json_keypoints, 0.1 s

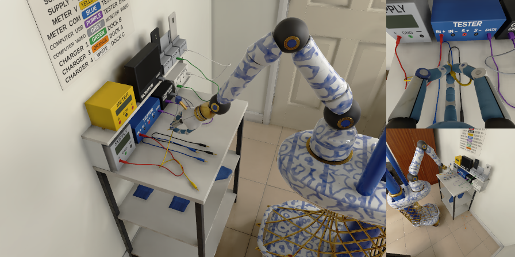R 639 97 917, 76 1 -65, -34 -85 -40, 5, tips 0 -8 145, 10 6 146, -10 5 145. Base. Camera 180 912 1749, 31 -67 -67, -92 -38 -4
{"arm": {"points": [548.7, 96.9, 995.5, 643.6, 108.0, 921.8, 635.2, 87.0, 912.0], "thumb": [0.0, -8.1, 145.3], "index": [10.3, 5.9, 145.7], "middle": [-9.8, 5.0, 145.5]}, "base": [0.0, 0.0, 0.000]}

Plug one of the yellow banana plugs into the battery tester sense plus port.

{"arm": {"points": [570.8, 81.3, 973.2, 674.3, 85.1, 911.9, 665.7, 71.8, 899.7], "thumb": [0.0, 0.0, 141.0], "index": [-2.1, -0.1, 138.4], "middle": [2.7, -0.6, 138.0]}}
